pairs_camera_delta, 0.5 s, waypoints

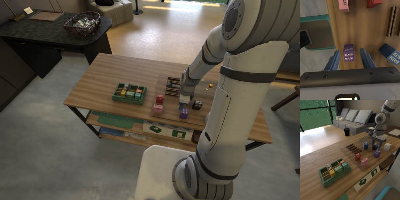R 182 25 758, -1 57 82, 20 -80 56, 51. Base. Camera 770, 0 -57 -82

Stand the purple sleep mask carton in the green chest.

position x=+36 y=+33 z=+23 rotation rx=+0.0 ry=+0.3 rz=-0.2 | base forward=+0 left=+0 turn_left=+0.0
